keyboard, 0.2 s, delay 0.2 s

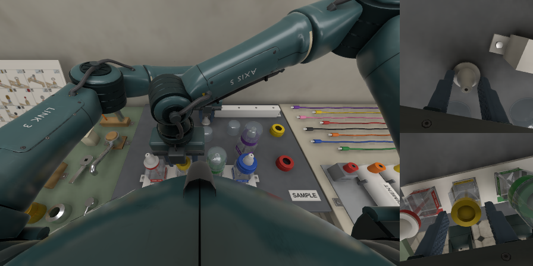R -46 350 176, 0 100 0, 100 0 1, 52. L 28 455 434, 0 100 0, 100 0 0, 34. Base. Head 0 52. Camera 482, 0 79 62, 100 0 0

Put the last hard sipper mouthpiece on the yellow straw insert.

R> r1 L> r1 x18
